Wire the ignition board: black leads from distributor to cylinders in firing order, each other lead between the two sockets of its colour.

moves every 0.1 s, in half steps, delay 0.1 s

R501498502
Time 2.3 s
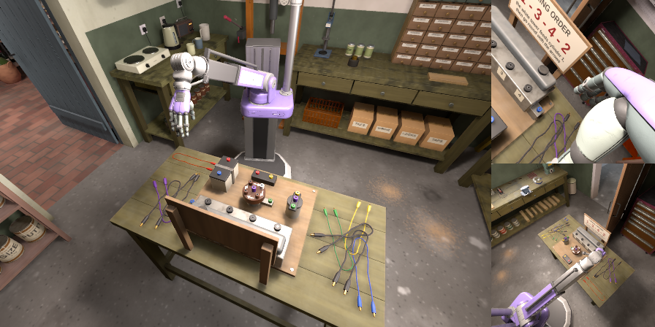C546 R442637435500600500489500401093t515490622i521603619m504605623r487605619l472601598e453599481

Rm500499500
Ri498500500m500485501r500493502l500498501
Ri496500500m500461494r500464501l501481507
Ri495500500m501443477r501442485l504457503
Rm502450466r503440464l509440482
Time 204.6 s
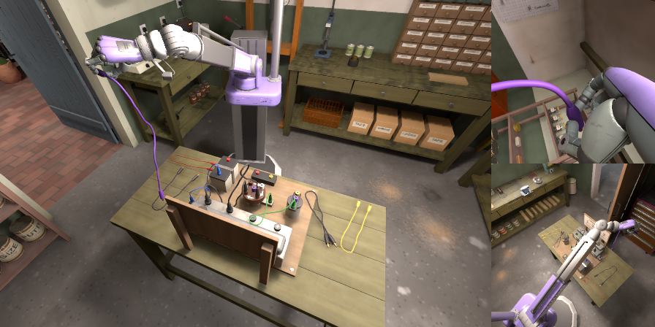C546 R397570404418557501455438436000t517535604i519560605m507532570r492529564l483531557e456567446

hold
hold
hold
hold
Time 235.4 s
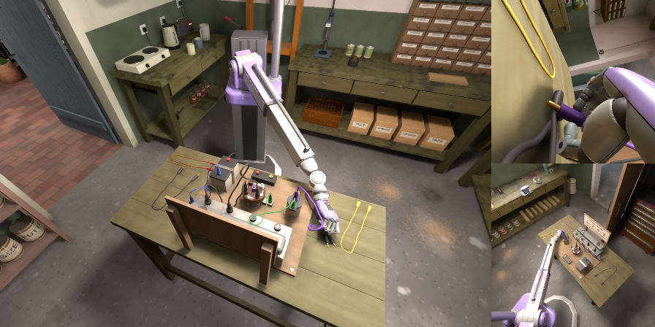C546 R577726361467573441554463424004t517531604i518564605m506536587r491531579l482532571e566690433

hold
R499498503
R499498504t500502500i500498500
Rt500505500i500495499
hold
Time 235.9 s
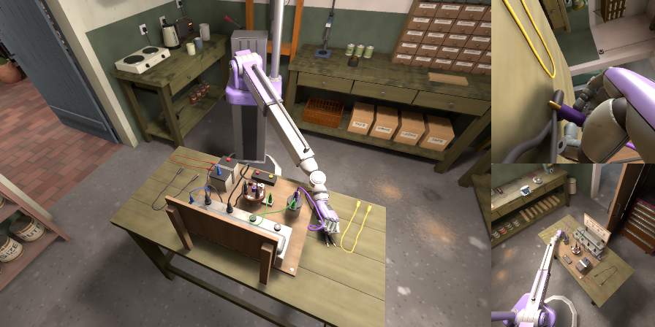C546 R577726361467573441554463424004t517531604i518564605m506536587r491531578l482532571e566690433

Rt500502500i500499500
Rt501503497i501496497m500500498r500499498l501500499
Rt501508495i502491495m500498496r500499496l502499497
R501494502t501512493i502487492m500498496l502499496
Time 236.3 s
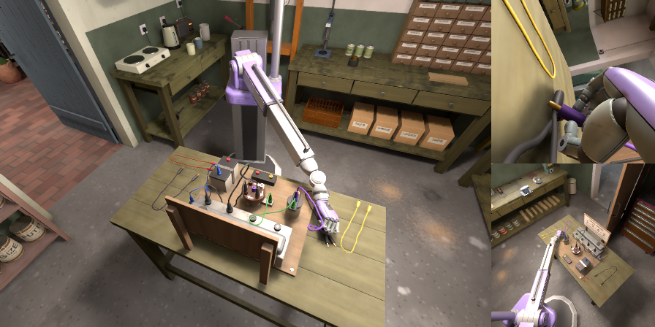C546 R577726361467573441554463424000t517534604i518562605m506536586r491531578l482532570e566690433

R502482506t501511494m500498496r500499496l502499496
R503468509t501512494m500498496r500499496l502499496
R504462511m500499496r500499496l501499496
R504464511i503488493m500499496r500499496l501499496
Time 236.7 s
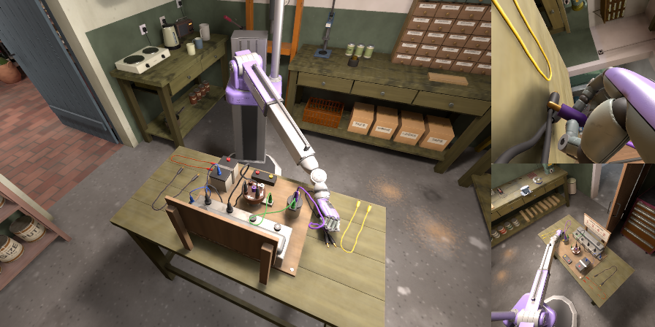C546 R578723362467573441554463424000t517535603i519560604m506534581r492530574l483530565e567687434

R503476508m500499496r500499496l501500497
Rm500499496r500499496l501500498
Rm501499496r500499496l500501498
Rt504512493m501499496r500499496
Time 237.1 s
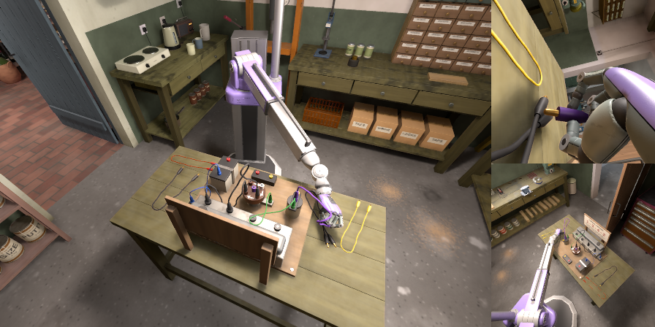C546 R579718363467573441554463424000t516535604i526559604m506532576r492529570l484530560e567683435

hold
Rm500500497r500500496l500501498
Rt504511493i494488492
hold
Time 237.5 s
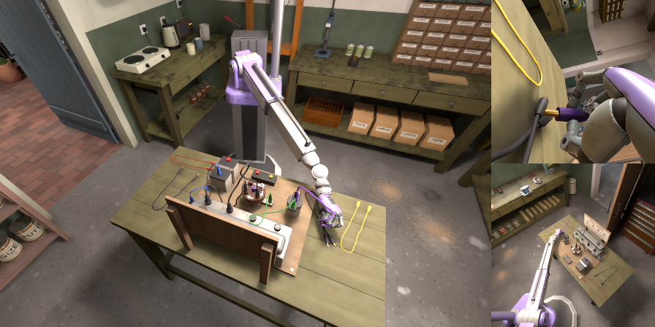C546 R579719363467573441554463424000t516536604i527559604m507531572r492528567l483530558e567683435

Rt505511493m500501499r500501498
hold
hold
hold
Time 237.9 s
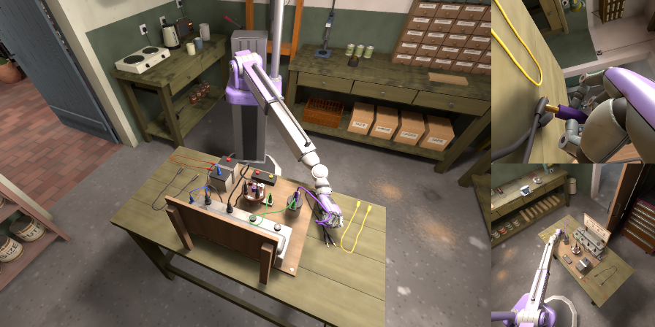C546 R579719363467573441554463424000t518536604i524560604m507532570r492529564l483531556e567683435

hold
hold
hold
hold
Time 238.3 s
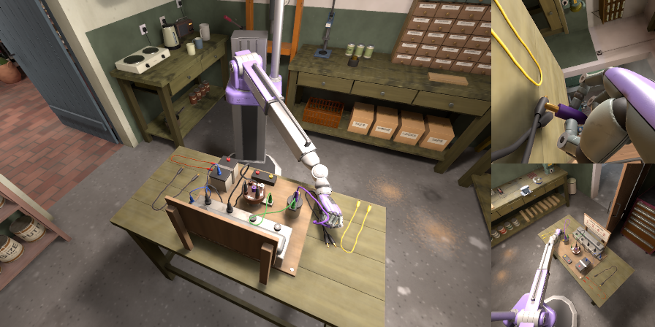C546 R579719363467573441554463424000t519536604i524560604m507533570r492529564l483531556e567683435

R494476506499500503500t504512492r500500498
R488454515497500503500
R476434532496502506500
R461424546493504509500
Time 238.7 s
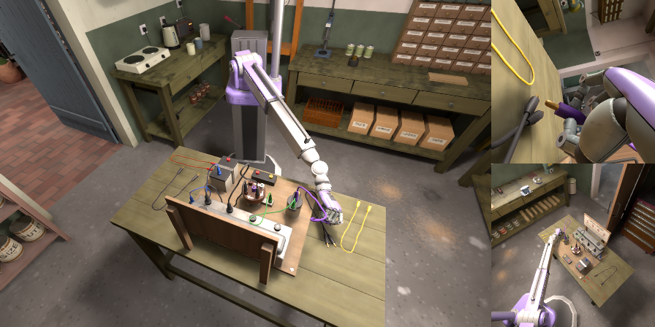C546 R577713365466572440554463425000t521535604i524560604m507533570r492529564l483531556e567680437

R454420555490506512500
R451420558488506515500
R450422561489508517500
R448428561487508517500
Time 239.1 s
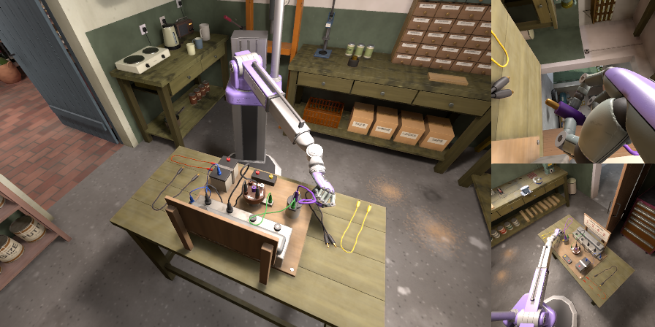C546 R567695377457564436555463425000t521535604i524560604m507533570r492529564l483531556e561668450

R443434561487510522500
R437442561485510524500
R429444558486510526500
R424446553487508528500t502512494
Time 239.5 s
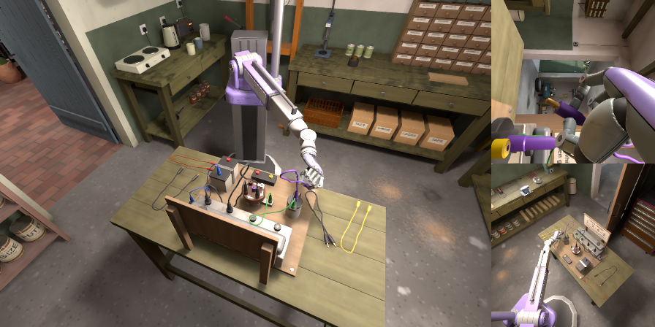C546 R554681390443549434556464425000t521535603i524560604m507533570r492529564l483531556e555660464

R419448546489506528500
R413448542489506528500
R411450536491506527500
R408454533491508527500
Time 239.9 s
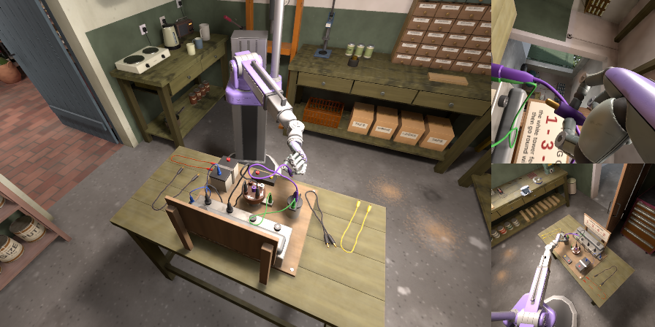C546 R536670399433531433560470426000t521535604i524560604m507533570r492529564l483531556e544656476

R405464530492508524500
R401476525492510524500
R401500515492512520500
R408522504494512513500
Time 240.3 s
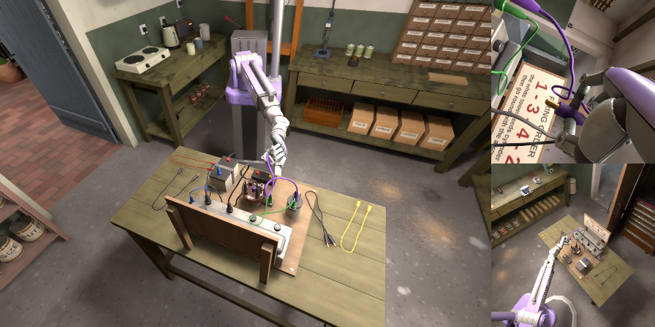C546 R515663405424514436560477424000t521535604i524560604m507533570r492529564l483531556e530654483

R435536496496508508500
R464542494
R486526497
R494508500499502498500
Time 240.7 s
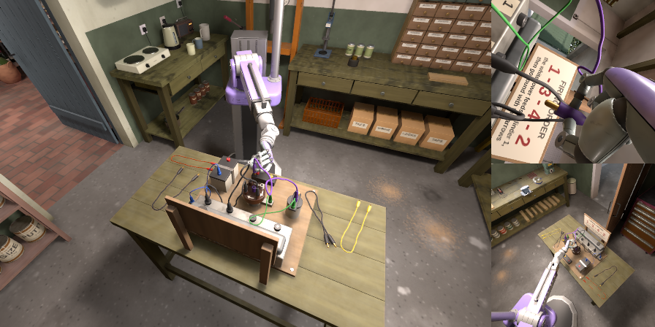C546 R503670404421508439558478422000t521535604i524560604m507533570r492529564l483531556e521662481

hold
hold
R499518503503500501500
R498540501508500504500
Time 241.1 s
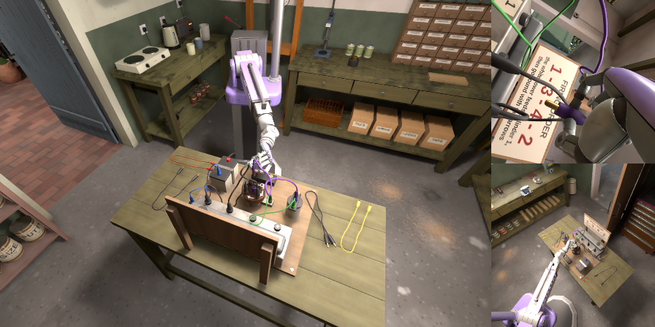C546 R503671404421509440557478421000t521535604i524560604m507533570r492529564l483531556e521664481

R498558501510500505500
R498564501510500505500
R498562501508500504500
R498550501507500502500
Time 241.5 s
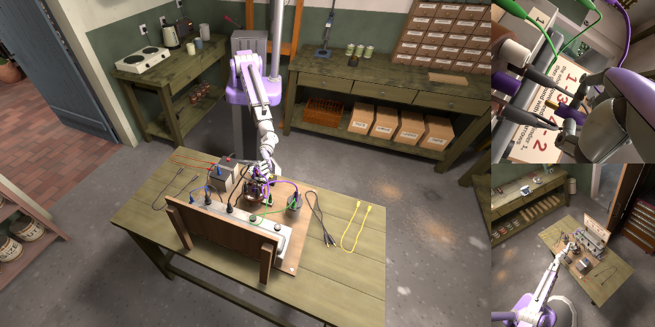C546 R503684404420510440558486420000t521535604i524560604m507533570r492529564l483531556e521671480

R498528501
hold
R497498503500500500500
hold
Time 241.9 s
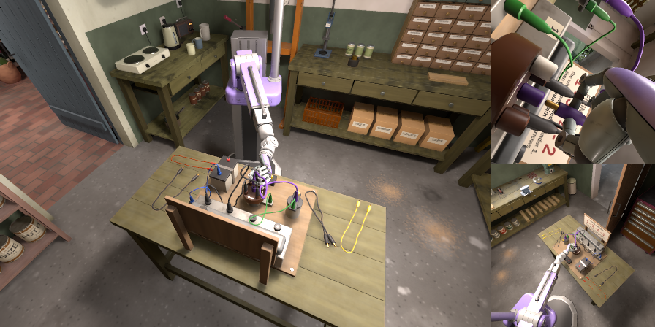C546 R503690404420510440558488420000t521535604i524560604m507533570r492529564l483531556e521676480

hold
R498498501
hold
R498500501
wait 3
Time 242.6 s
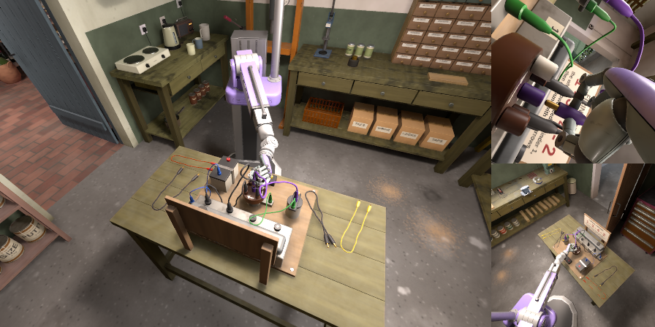C546 R503690404420510440559488420000t521535604i524560604m507533570r492529564l483531556e521676480

R498500501502500499500
R498502501504500499500
R498504501
R497506503
R497508503
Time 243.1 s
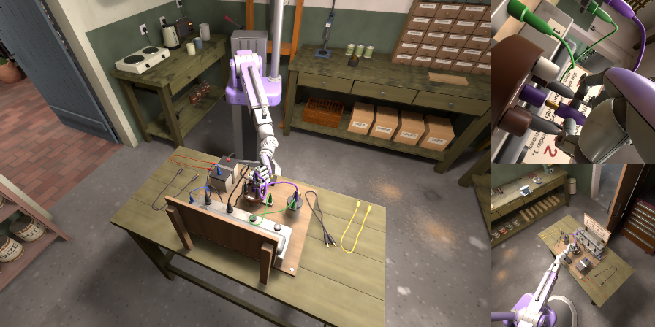C546 R503691404420512440559489420000t521535604i524560604m507533570r492529564l483531556e521676480

R498508501
R498504501
hold
hold
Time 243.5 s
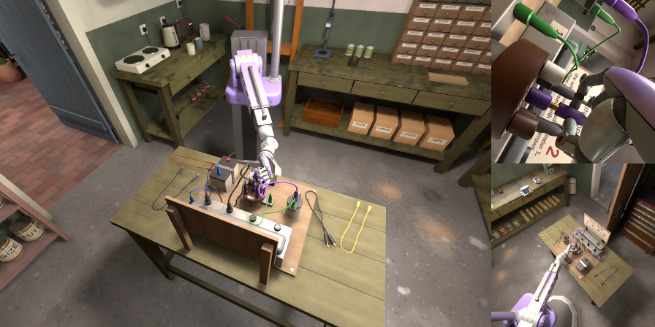C546 R503692404420512441558489420000t521535604i524560604m507533570r492529564l483531556e521677480

R496502499t503515492i498485490
R496506499t503516491i499483488
R496510499i500484489
R497510499t504517490i502486491
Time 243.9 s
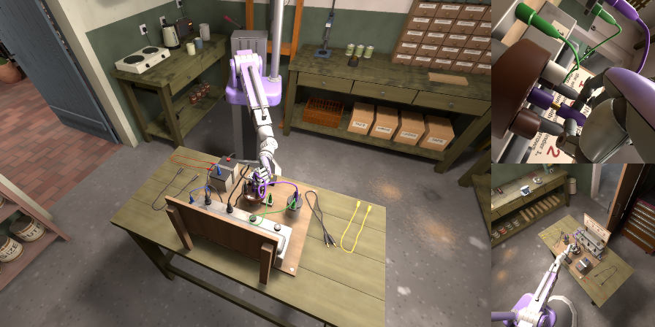C546 R503693404420512441558489420000t520535604i519560604m507533570r492529564l483531556e521678480

R499512498i503487492
R497512499
R498514501
R497516499
